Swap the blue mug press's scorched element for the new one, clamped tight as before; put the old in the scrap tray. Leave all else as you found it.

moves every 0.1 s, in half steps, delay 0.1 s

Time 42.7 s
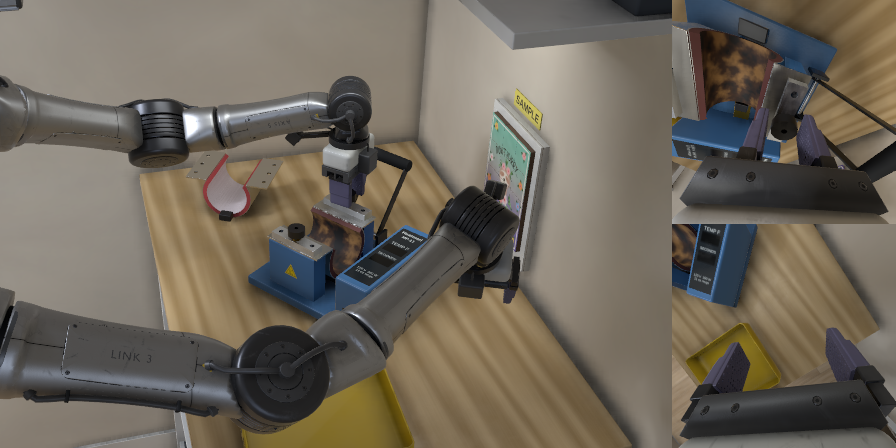C534 R550697501509588547598500481094e485671426 L510719592500600500559500581037e429685589

L500500500500614500500
L500500500500614500500
L500498500500616500500
L500500500500616500500
L500500500500614500500
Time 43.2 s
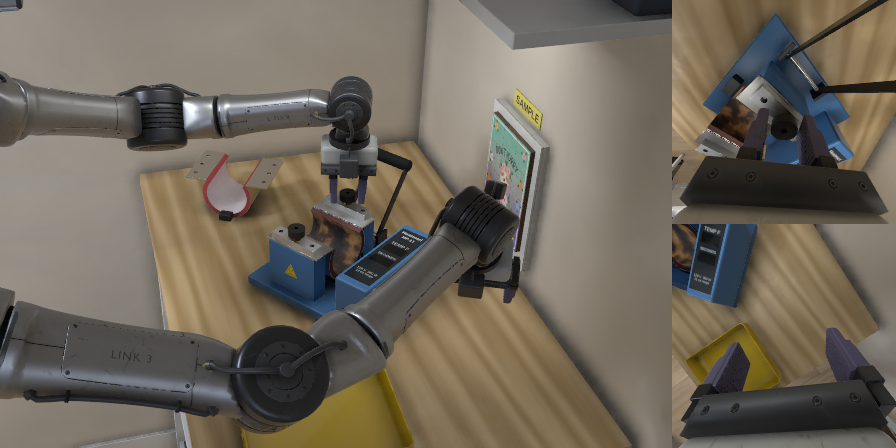C534 R550697501509588547598500481094e485671426 L510719592500600500599500486037e428681593

L500500500500614500500e498488508
L500498500499614498500
L500500500499614498500
L500500500500614500500
L500500500501614502500
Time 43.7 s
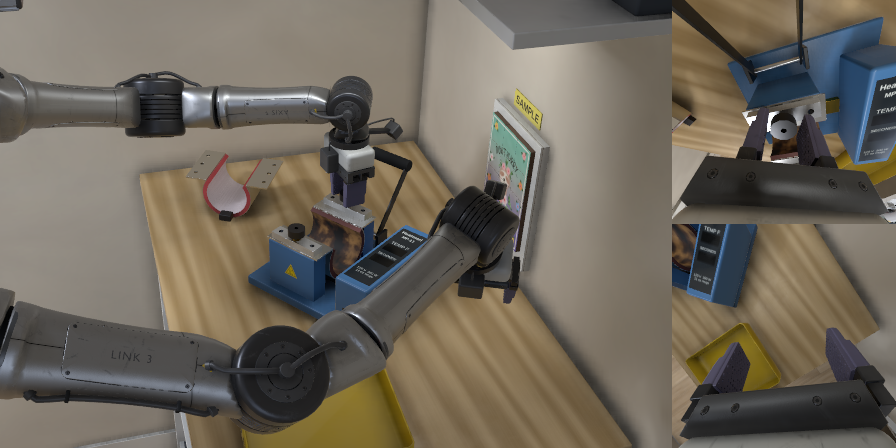C534 R550697501509588547598500481094e485671426 L510719592500600500533500406037e428677595

L501500502500614500500
L498500501500614500500
L498500501500614500500e502494503
L500500500500616500500
L502500499500614500500
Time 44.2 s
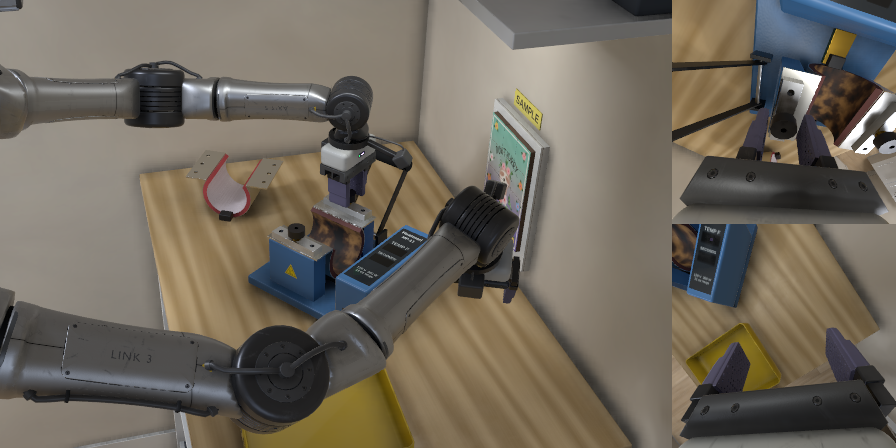C534 R549697501509588547598500481094e485671426 L510719592500600500432500427037e428673597

L500498500500614500500
L498500501500614500500
L500500500500614500500
L500500500500614500500
L500500500500614500500
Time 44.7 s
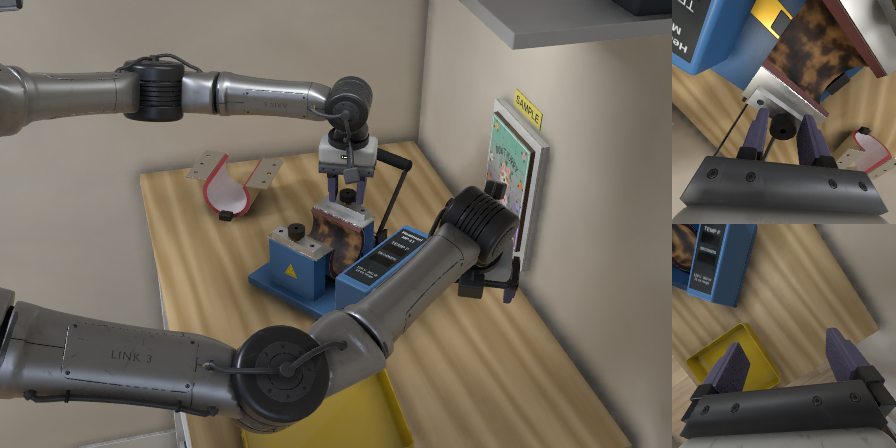C534 R549698501509588547598500481094e485671426 L509719592500600500404500527037e428670598

L500500500500596500463
L502500499501552502500
hold
hold
hold
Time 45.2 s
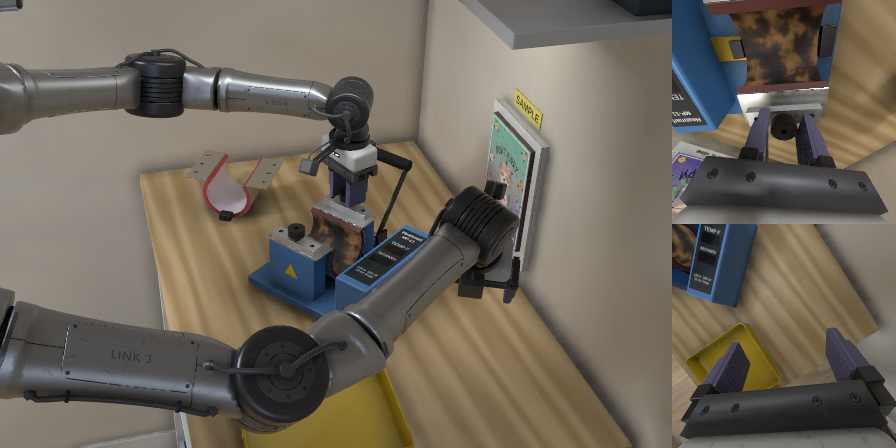C534 R550697501509588547598500481094e485671426 L510719592500600501441499581030e428668599

hold
L500500500500482500500
L500500500499438498500
L500500500499400498500
L500500500500386500500e498516494
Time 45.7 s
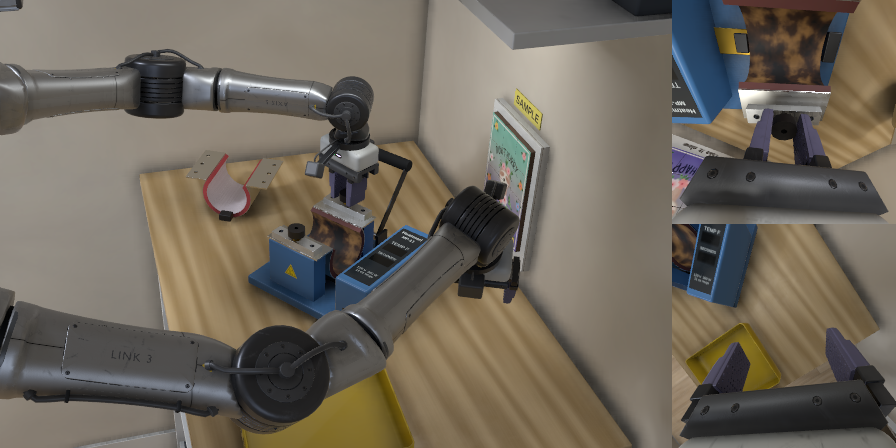C534 R550697501509588547598500481094e485671426 L510719592500600501431500573028e428669599

L500500500500386500500
L500500500499386498500
L500500500499386498500
L500500500500386500500
L500500500500386500500
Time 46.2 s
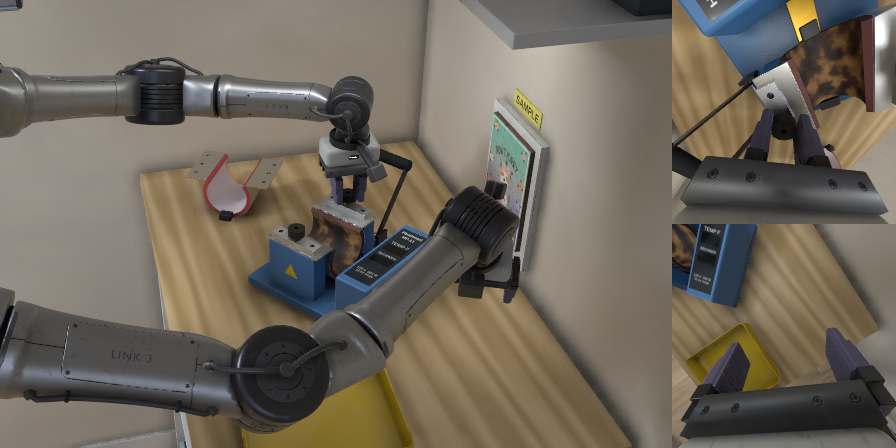C534 R550697501509588547598500481094e485671426 L510719592500600500407500464028e428672597

L500500500500386500500
L500500500500386500500
L500500500502386499500
L500500500502386499500e497518492
L500500500500384500500
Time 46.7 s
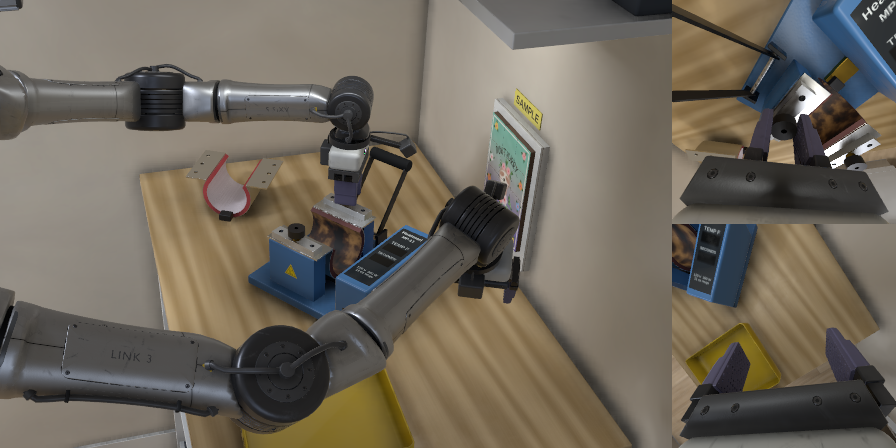C534 R550697501509588547598500481094e485671426 L510719592500600500488500401028e428675596

L500500500500384500500
L500500500500386500500
L500500500500386500500
L500500500500386500500
L500498500500384500500
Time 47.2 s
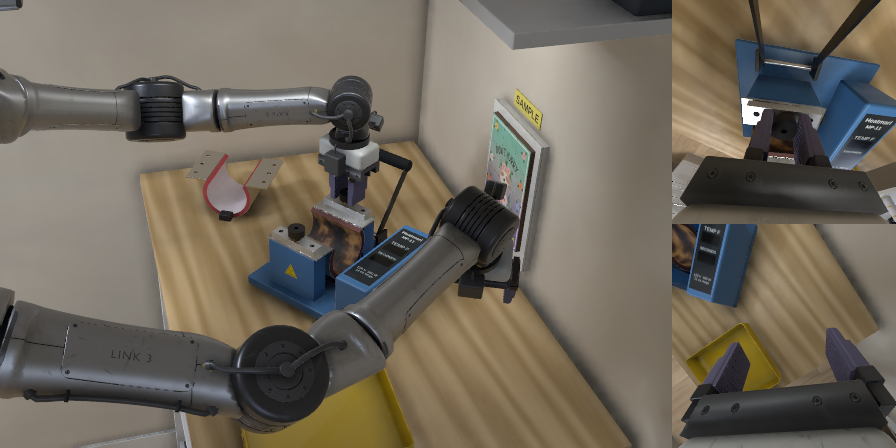C534 R550698501509588547598500481094e485671426 L510719592500600499582500443028e428679594

L500498500500386500500e503520486
L500498500500386500500
L500498500500386500500
L500498500500384500500
L500498500500386500500
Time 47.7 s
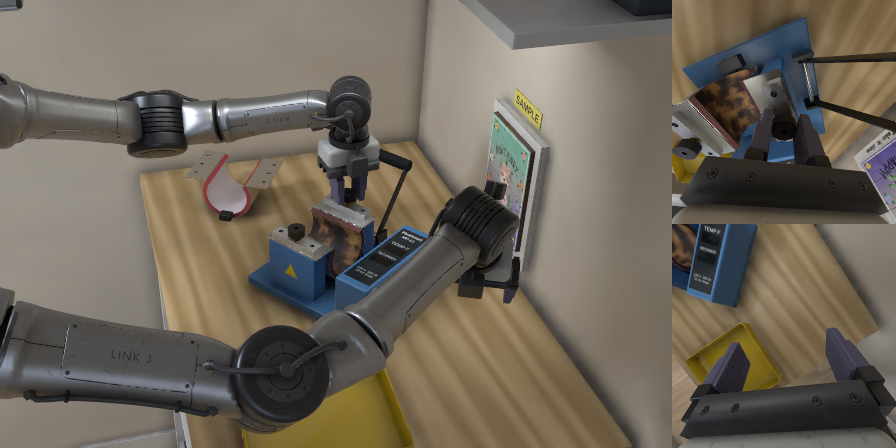C534 R549698501509588547598500481094e485671426 L510719592500600500593500537028e429684591

L500498500500404500500
L500498500500448500500
hold
hold
L500500500500500500510
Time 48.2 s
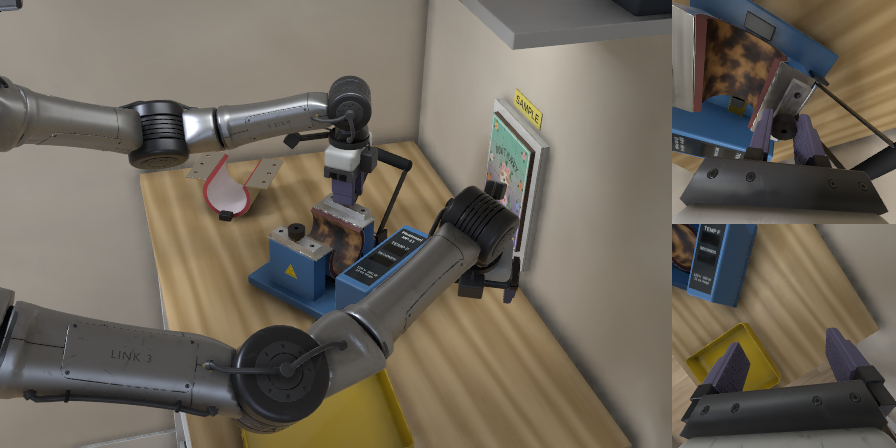C534 R550697501509588547598500481094e485671426 L510719592500600500540500592028e429686588

L500500500500500500509
hold
hold
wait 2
L500500500500504500500
L500500500500538500500
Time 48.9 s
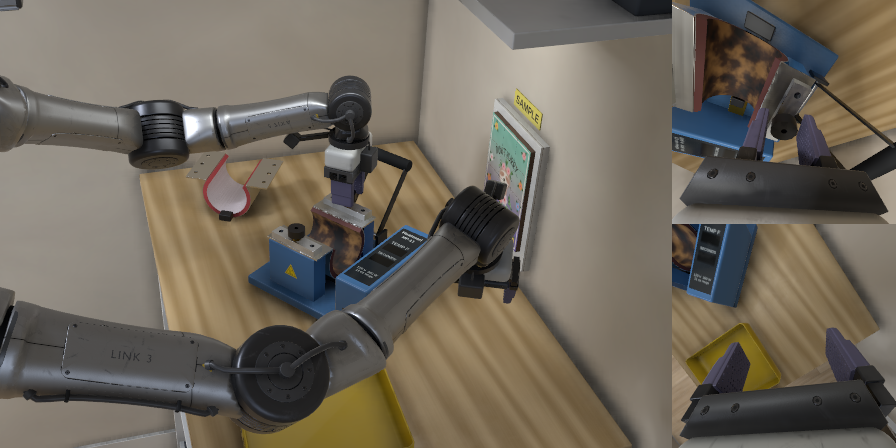C534 R550698501509588547598500481094e485671426 L510719592500600500540500592037e429686588

L500500500500584500500
L500498500500606500500
L500498500500610500500e499488510
L500500500500612500500
L500500500500612500500
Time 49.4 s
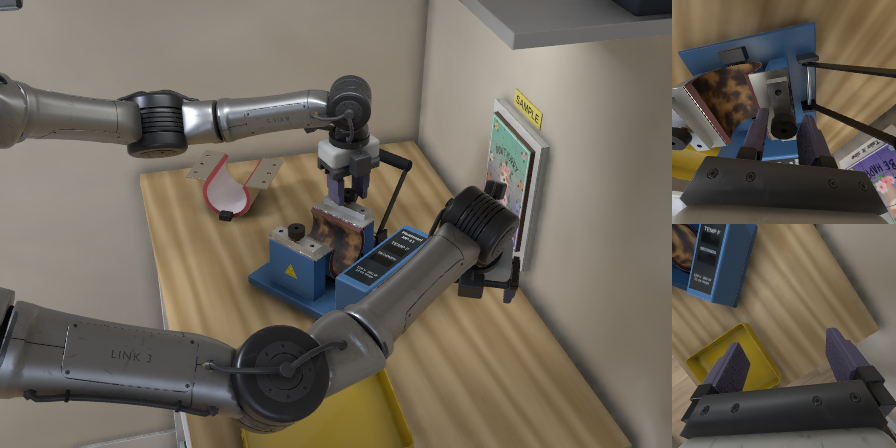C534 R550698501509588547598500481094e485671426 L510719592501600500591500541037e429683591

L498500501500612500500
L500500500500614500500
L500500500500614500500
L500500500500612500500
L500500500500610500500
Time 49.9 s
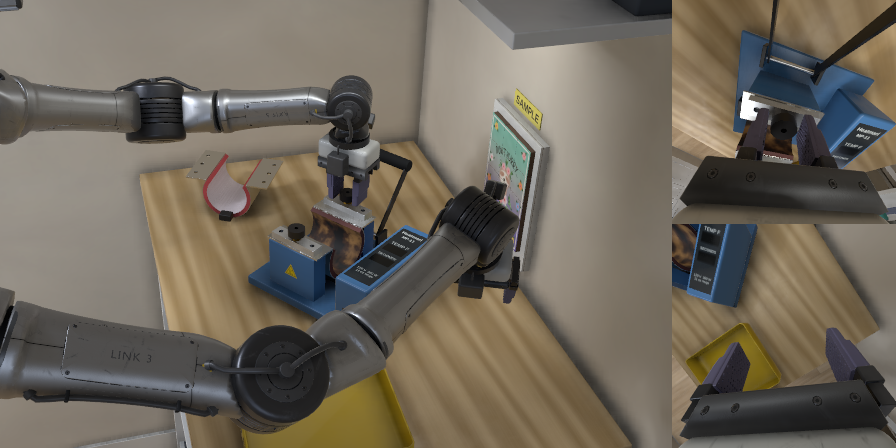C534 R550697501509588547598500481094e485671426 L510719592500600500579500439037e428679594

L500500500500612500500
L500500500500612500500
L500498500500612500500e500492504
L500500500500612500500
L500500500500614500500
